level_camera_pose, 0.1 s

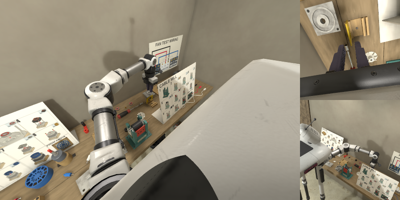R -2 469 600, -1 100 0, 67 1 -75, 22. Base. Camera 608, 0 69 72, 100 0 0
R499617400499600500567501425022 B500500500

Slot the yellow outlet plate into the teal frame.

R499626401499600501567501425022
